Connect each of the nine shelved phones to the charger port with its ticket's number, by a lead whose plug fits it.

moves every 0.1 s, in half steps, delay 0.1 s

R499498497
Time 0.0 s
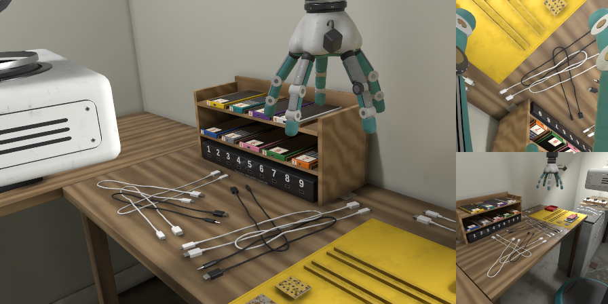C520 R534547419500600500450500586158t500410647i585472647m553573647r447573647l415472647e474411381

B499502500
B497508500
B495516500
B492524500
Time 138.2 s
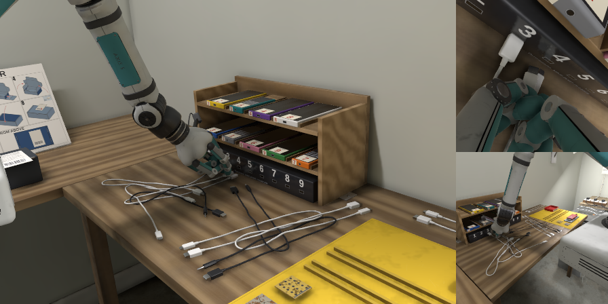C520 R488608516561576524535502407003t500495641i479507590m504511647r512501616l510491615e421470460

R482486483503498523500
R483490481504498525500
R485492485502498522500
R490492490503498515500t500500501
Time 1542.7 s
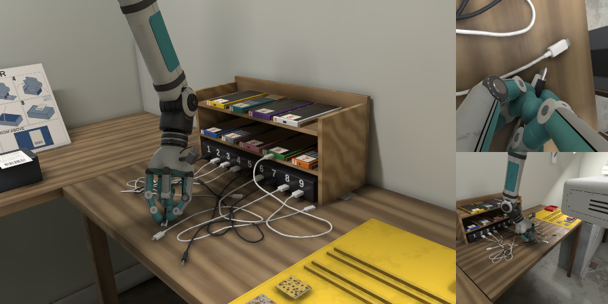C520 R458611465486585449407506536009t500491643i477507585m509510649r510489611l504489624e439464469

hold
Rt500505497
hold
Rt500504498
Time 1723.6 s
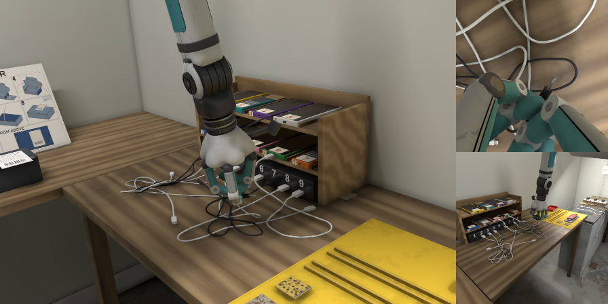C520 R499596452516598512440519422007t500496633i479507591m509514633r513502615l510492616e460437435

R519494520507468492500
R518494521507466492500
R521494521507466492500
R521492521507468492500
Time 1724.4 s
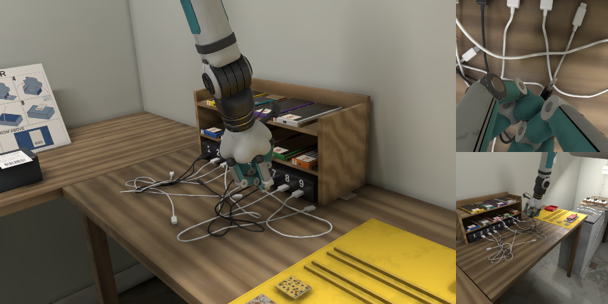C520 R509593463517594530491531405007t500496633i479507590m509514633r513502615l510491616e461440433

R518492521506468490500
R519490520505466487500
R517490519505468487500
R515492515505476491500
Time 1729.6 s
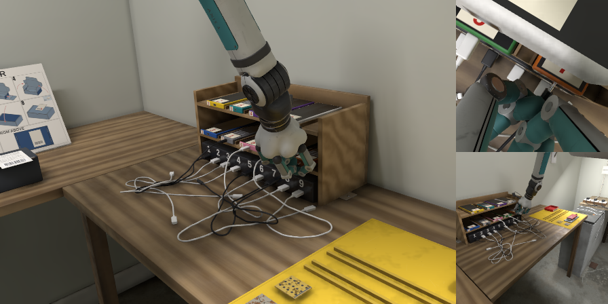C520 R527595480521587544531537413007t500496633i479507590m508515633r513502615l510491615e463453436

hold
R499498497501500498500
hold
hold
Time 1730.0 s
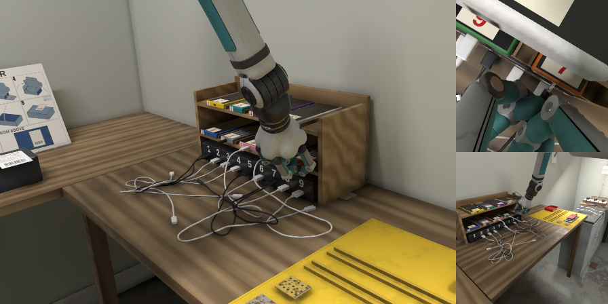C520 R527595480521587545532538413007t500496633i479507590m508515633r513502615l510492615e463454436

R498496499
R498494499501500498500
hold
R500498500501500498500
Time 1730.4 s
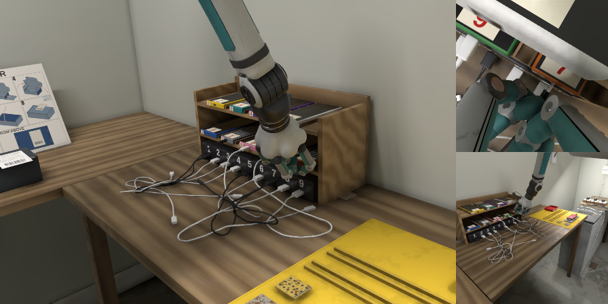C520 R527595480522586546532538413008t500496633i479507590m508516633r513502615l510491615e463453436

hold
R500498500503500499500
R500498500504500497500
R500496500
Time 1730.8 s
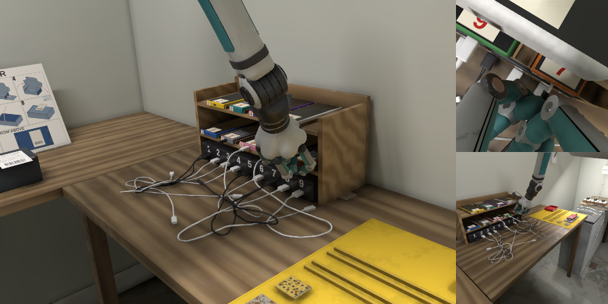C520 R527595480523585547532539414008t500496632i479507590m508516633r513502615l510491615e463453435

R500496500501500498500
R500496500501500498500
R498496499501500498500
R500494500501500498500m499498499
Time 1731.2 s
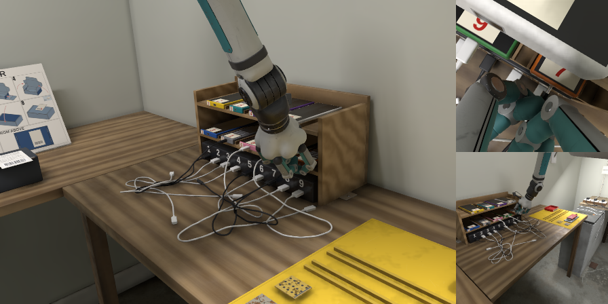C520 R527594480524585547533539414008t500496633i479507590m508516633r513502615l510491615e463453435

R500496500501500498500
hold
R498498499501500498500
hold
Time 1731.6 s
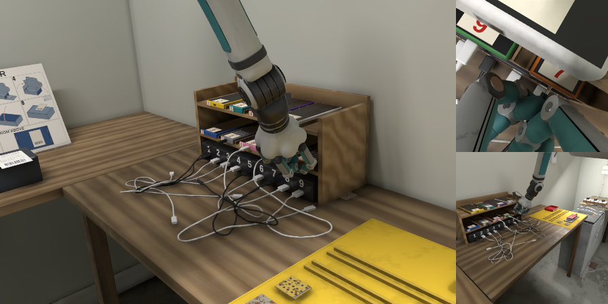C520 R528594480525584548533539414008t500496633i479507590m508516633r513502615l510491615e463453435

hold
R498500499
R498502499
hold
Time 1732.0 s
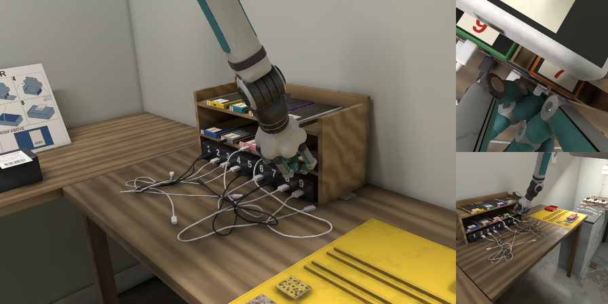C520 R528594480525584548533539414008t500496632i479507590m508516633r513502615l510491615e463453435

hold
hold
hold
R497500498
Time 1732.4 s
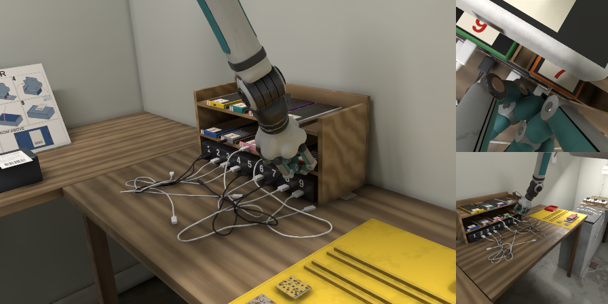C520 R528594480525584548533539414008t500496632i479507590m508517633r513502615l510491615e463453435

hold
hold
hold
hold
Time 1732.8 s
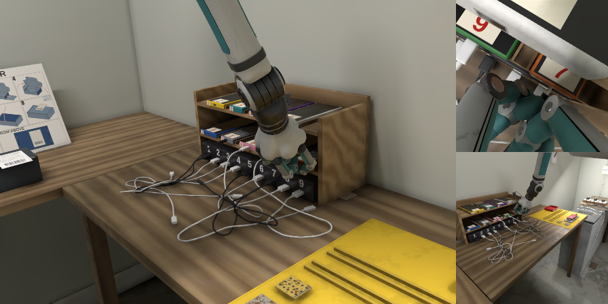C520 R527595480525584548533539414008t500496632i479507590m508516633r513502615l510491615e463453435

Ri500499502m499499500r500498499l501502499
hold
Rm499499499
hold
hold
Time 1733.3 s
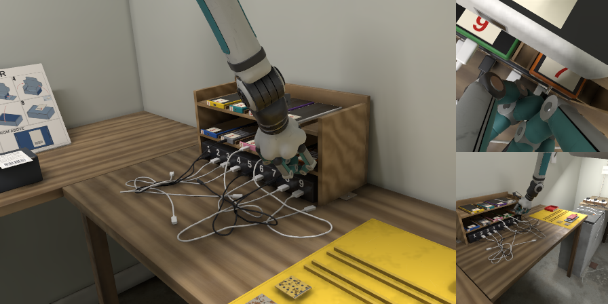C520 R527595480525584548533539414008t500496633i479507590m508516633r514503615l510491616e463453435

Rt500501501m500501500r500498499
Rt500499501
Rm502500500l501502499
Rt500499500m502501501
Rt500499500l501502499
Rm502501501
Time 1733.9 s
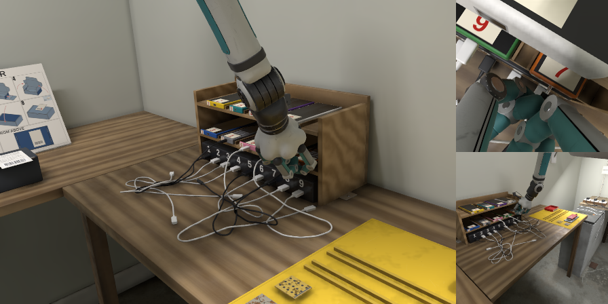C520 R527595480525584548533539414010t500494634i479507591m509517633r514503616l510491616e463453435

R498498499t500499500l501502499
Rm502501501
Rt500499500m502501501
Rm502501501
Rt500499500m502501501
hold
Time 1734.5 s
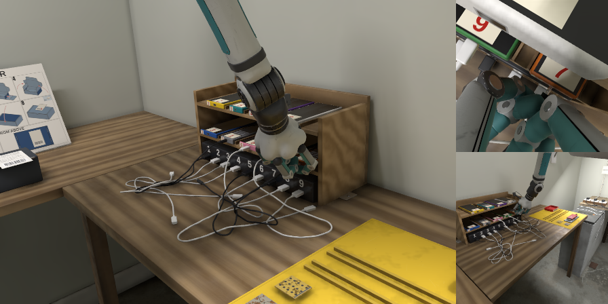C520 R527595480525584548533539414014t500492635i479507591m513518635r514503616l510491617e463453435

Rt500488504i501500502m505506506r497486486l506513485
R496492495t500487504r497485484l506514484
R493486492t500489504m504505506l506514483
R491480488m503505505r497485485
R488476484498502499500m503505505
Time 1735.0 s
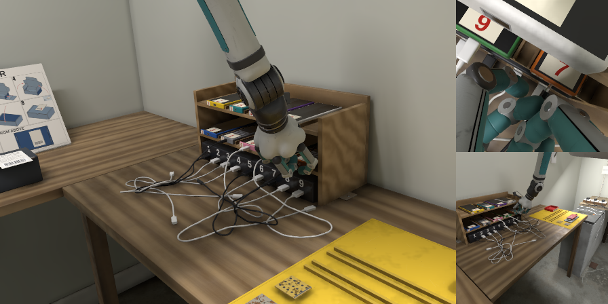C520 R527593479525584548533539414027t500480639i479507590m518524642r514502615l510492615e463450435

R480478478495506497500m503505504
R473480474491508495500t500499501
R474484476491506495500
R480490482493504496500t500499501
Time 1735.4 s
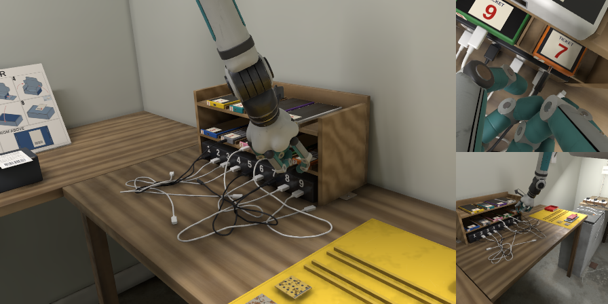C520 R523589475529585544531535412032t500479640i479507590m521529646r514502615l510492615e462444435

R489496491t500499501
R495498497498502499500t500499501
Rt500499502
Rt500499502
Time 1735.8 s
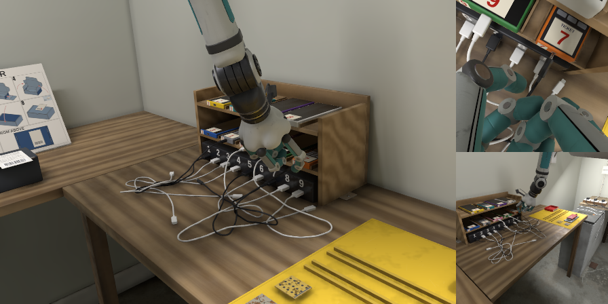C520 R521588473531586540529532410033t500477642i479507590m521530646r514502615l510492615e461441435

Rt500498502
Rt500498502
Rt500497502
hold
R498496499t500498501e498502499
hold
Re497502498
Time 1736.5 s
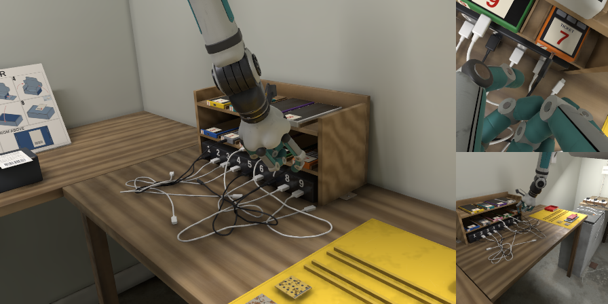C520 R521588473532586540529531410035t500473646i479507590m521530646r514502615l510492615e461441435

Re497504498
Re497504498
Re496502500
Re494504499
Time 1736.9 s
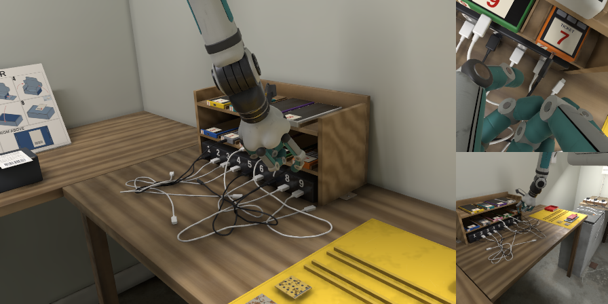C520 R521588473532586540529531410036t500473646i479507590m521530646r514502615l510492615e460441435

Re494506499
Re492504498
Re492506498
Re492506498
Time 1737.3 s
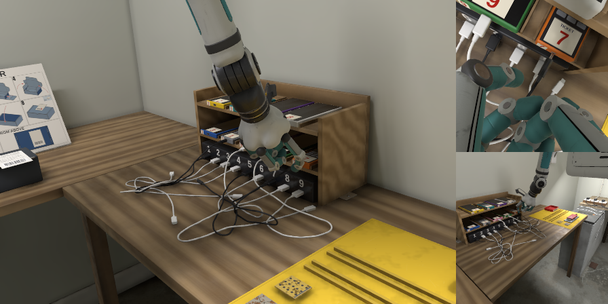C520 R521588473532586540529531410036t500473646i479507590m521530646r514502615l510492615e458442435

Re490506497
Re490506497
Re489508496
Re487508495
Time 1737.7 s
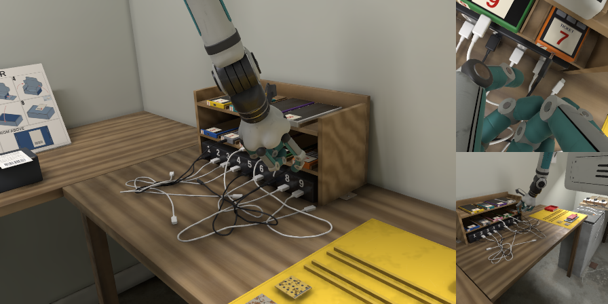C520 R521588473532586540529531410036t500473646i479507590m521530646r514502615l510492615e456443434

Re486510497
Re486510497
Re484510496
Re484512496
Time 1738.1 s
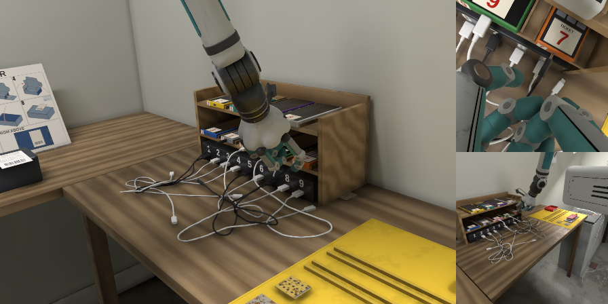C520 R521588473532586540529531410036t500473646i479507590m521530646r514502615l510492615e453445433

Re484512496
Re484512496
Re482512495
Re482514495
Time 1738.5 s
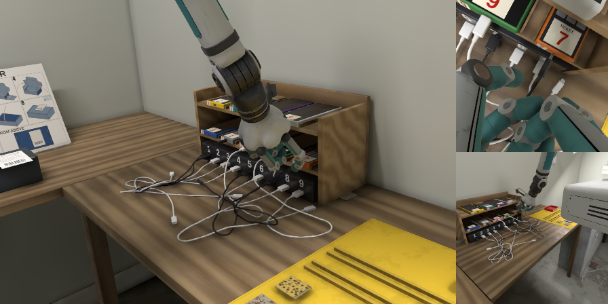C520 R521588473532586540529531410036t500473646i479507590m521530646r514502615l510492615e449447432

Re482514495
Re482514495
Re482516495
Re481516494
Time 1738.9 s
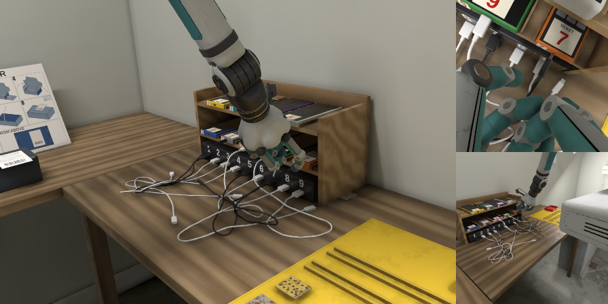C520 R521588473532586540529531410036t500473646i479507590m521530646r514502615l510492615e444451430

Re481518494
Re481518494
Re481518494
Re481520494
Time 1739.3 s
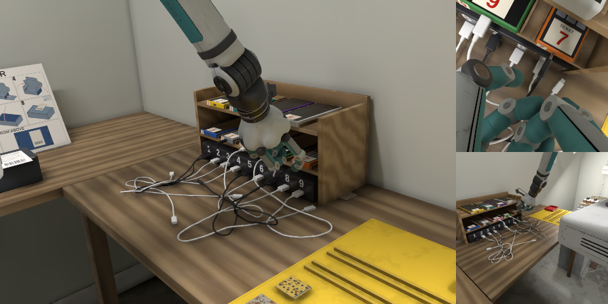C520 R521588473532586540529531410036t500473646i479507590m521530646r514502615l510492615e441454429

Re481520494
Re481520494
Re481522494
Re481524494
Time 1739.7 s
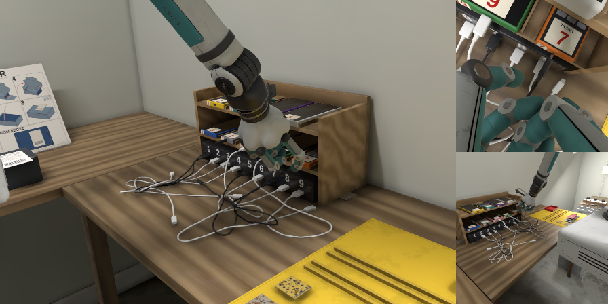C520 R521588473532586540529531410036t500473646i479507590m521530646r514502615l510492615e435459427

Re481524494
Re481524494
Re481524494
Re481526494
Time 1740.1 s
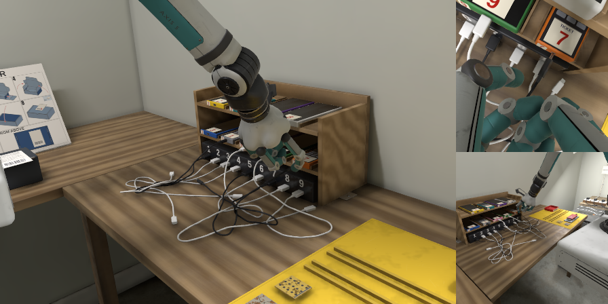C520 R521588473532586540529531410036t500473646i479507590m521530646r514502615l510492615e431462426

Re481526494
Re481526494
Re482528495
Re482528495
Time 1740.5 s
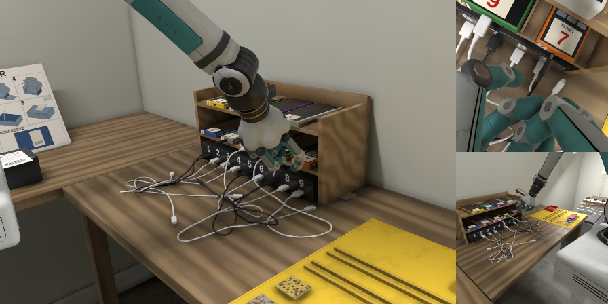C520 R521588473532586540529531410036t500473646i479507590m521530646r514502615l510492615e427468425

Re482528495
Re484528496
Re487524495
Re490522497
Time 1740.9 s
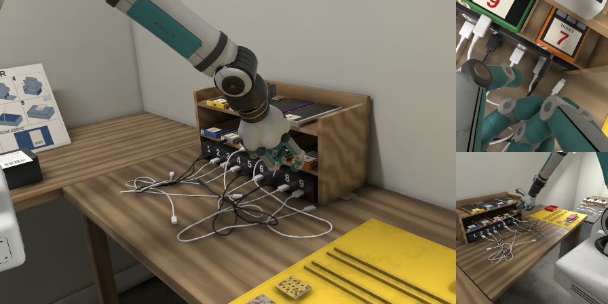C520 R521588473532586540529531410036t500473646i479507590m521530646r514502615l510492615e422474423

Re490520497
R499500497e492520498
Re492518498
Re494516499
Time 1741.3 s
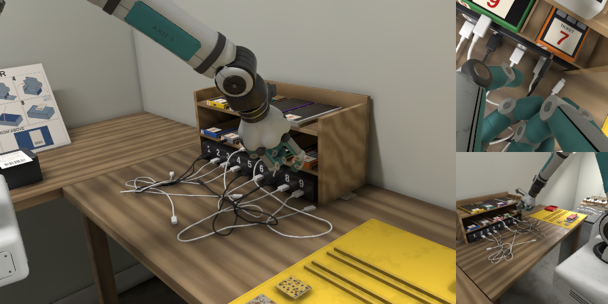C520 R521588473532586540529531410036t500473646i479507590m521530646r514502615l510492615e419479422

R498500499e496514500
Re496512500
hold
Re498510499
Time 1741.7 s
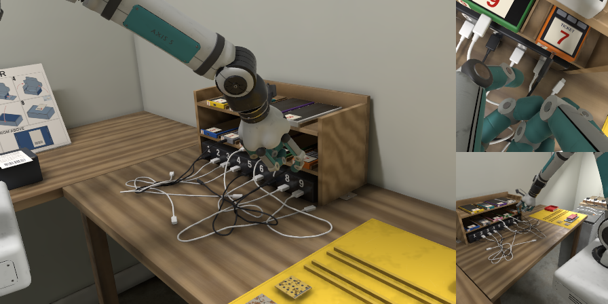C520 R521588473532586540529531410036t500473646i479507590m521530646r514502615l510492615e418481422

hold
hold
hold
hold
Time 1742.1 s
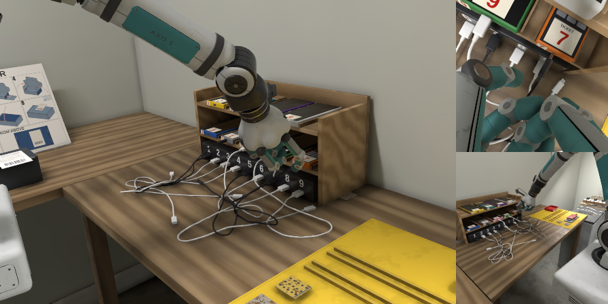C520 R521588473532586540529531410036t500473646i479507590m521530646r514502615l510492615e417482422

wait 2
Rt500504500m494492502
hold
Rm493490500
Rm494491498
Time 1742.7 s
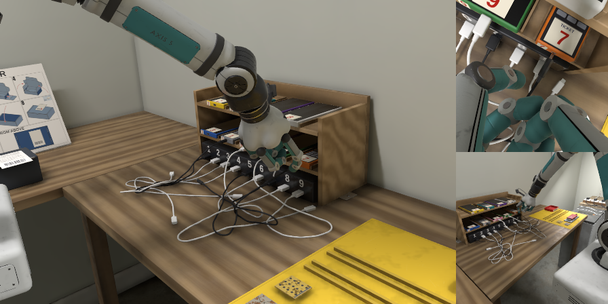C520 R521588473532586540529531410028t500476646i479507590m516523648r514502615l510492615e417482422

hold
hold
hold
hold
hold
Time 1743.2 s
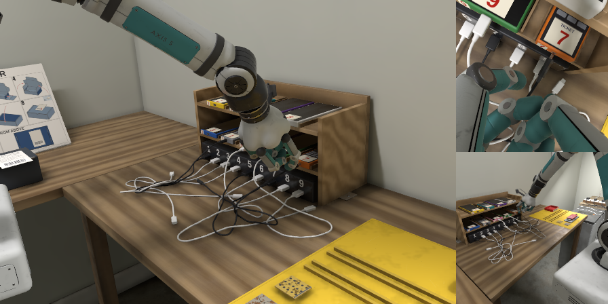C520 R521588473532586540529531410023t500477646i479507590m512517646r514502615l510492615e417482422

R501504503491502491500
R503510506483506481500
R504512509480508475500
R505510507481506476500
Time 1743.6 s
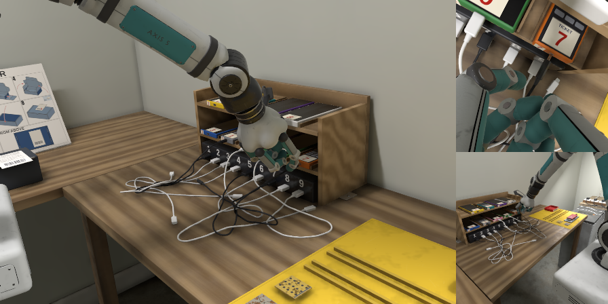C520 R522590474543585530529518406023t500477646i479507590m512517646r514502615l510492615e415481424

R503504506490502485500
hold
hold
hold
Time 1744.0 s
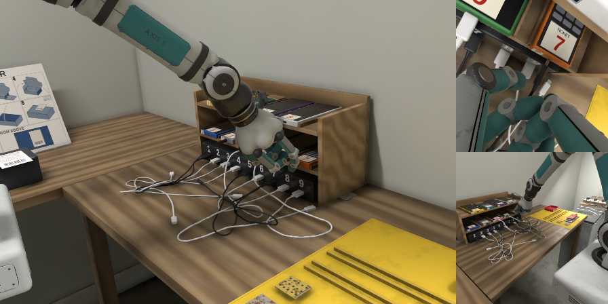C520 R523591475549584526529512405023t500477646i479507590m512517646r514502615l510492615e415481425

hold
R503504502502502501500
R506510506503504502500
R504512505503504502500
R502510501
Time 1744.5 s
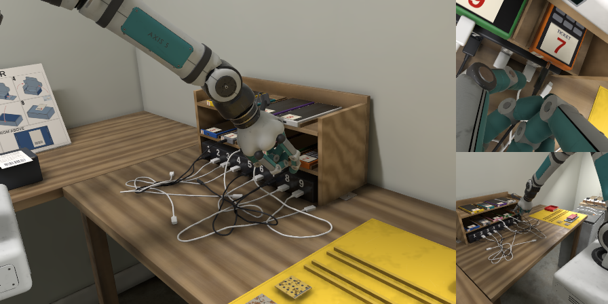C520 R524592476548584526527514405023t500477646i479507590m512517646r514502615l510492615e416482426

R500504500
hold
hold
hold
Rt500516501m494492500
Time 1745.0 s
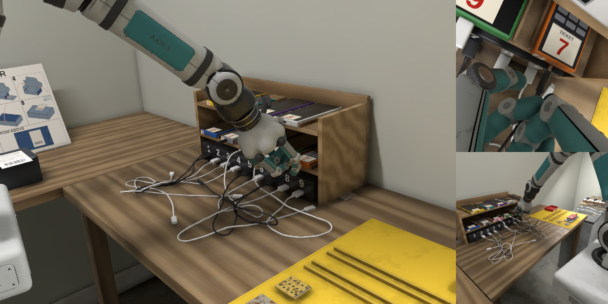C520 R524594476548584526527514405023t500477646i479507590m512517646r514502615l510492615e417483427

hold
Rt500513500m494491499
Rt500504499m494491497
Rt500501499m494491496
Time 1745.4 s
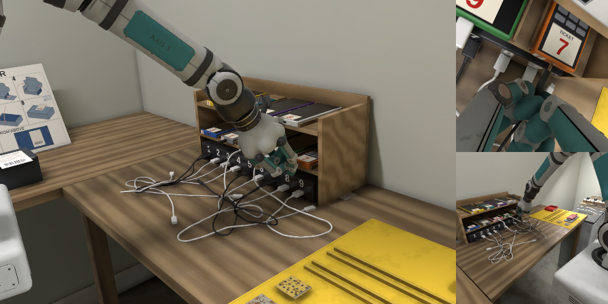C520 R524594476548584526527514405007t500491647i479507590m507509647r514502615l510492615e417483427

Rt500507494m491488493
Rm489486491
Rt500509493m488485488
Rt500512491m488484486
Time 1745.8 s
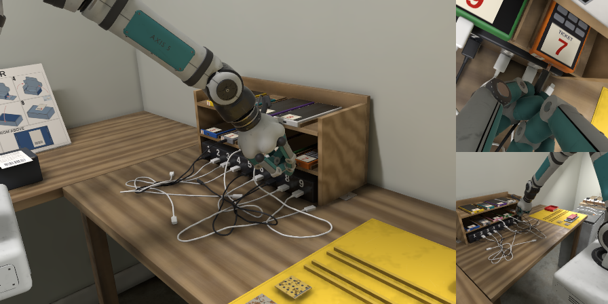C520 R524594476548584526527514405004t500492645i479507590m504506646r514502615l510491615e417483427

Rt500515489m489484487
Rt500514488m490486487r497485485
Rt500507495m496494495
Rt500503499m498497498
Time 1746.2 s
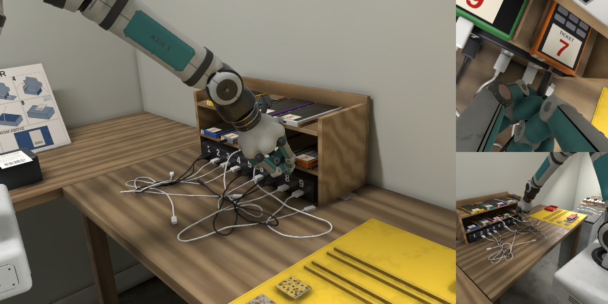C520 R524594476548584526527514405000t500497641i479507590m503505645r513502615l510491615e417483427

Rt500501500m499498499r497485485
R501498498t500501500
Rt500501500m499497498
Rt500501500
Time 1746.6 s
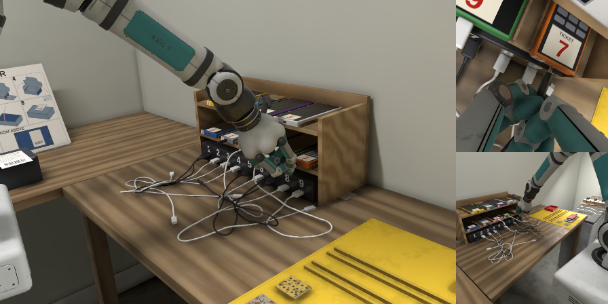C520 R524594476548584526527514405001t500496642i479507590m504506646r513502615l510491615e417483427

Rt500502499m498497498
Rt500501500m497496497
Rm496494496
Rt500482504m506508501
Rm506508501
Rt500484503m506508501
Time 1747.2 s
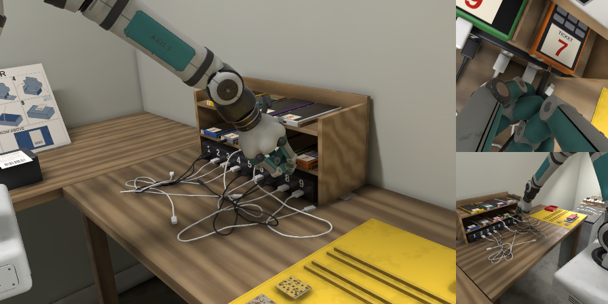C520 R524594476548584526527514405008t500487645i479507590m505507645r513502615l510491615e417483427

Rt500496498m506508500
Rt500501497m504506501
Rt500503496m503504501
Rt500502497m501501501
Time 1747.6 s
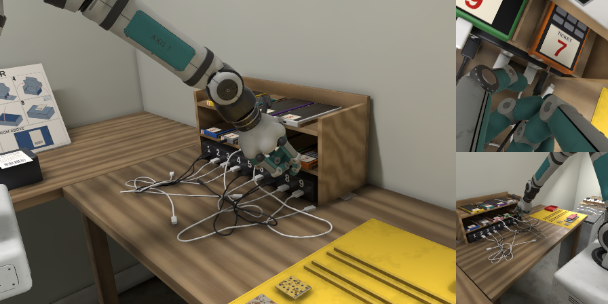C520 R524594476548584526527514405020t500479644i479507590m512516645r513502615l510491615e417483427

Rm500500501
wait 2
Rt500500501
hold
Rt500499501
Rt500478502m505506500
Rt500477502
Rt500478502
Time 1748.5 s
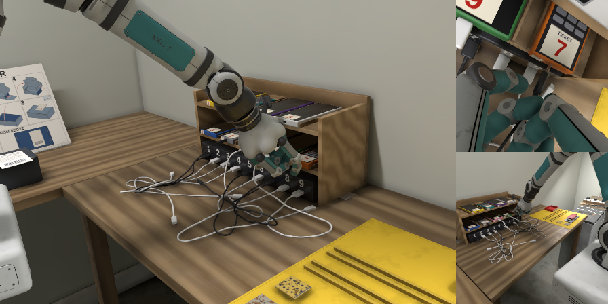C520 R524594476548584526527514405029t500469644i479507590m514519647r513502615l510491615e417483427

hold
Rt500494501
Rm500501500
hold
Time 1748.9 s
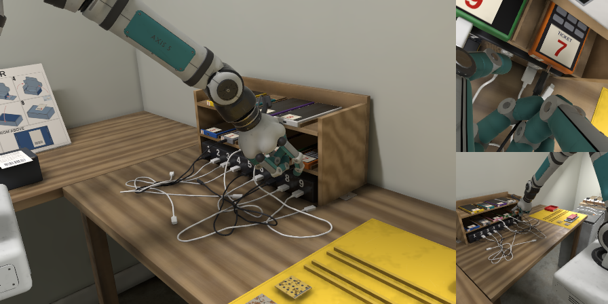C520 R524594476548584526527514405043t500454646i479507590m517522647r513502615l510491615e417483427

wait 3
Rt500505500m495493500
Rt500523500
Rt500523500
hold
Rt500506500
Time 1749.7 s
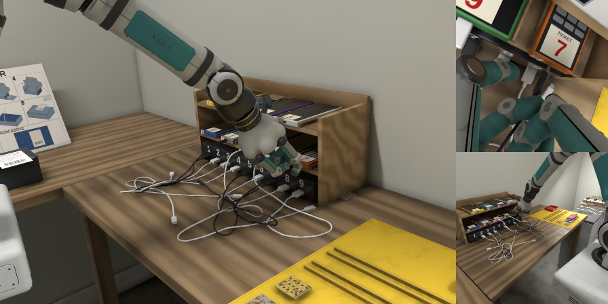C520 R524594476548584526527514405027t500471647i479507590m513517647r513502615l510491615e417483427

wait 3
Rt500500499
hold
hold
Rt500501500
R499498497500498500500t500502499r499496496l502504496
R497496496498494499500
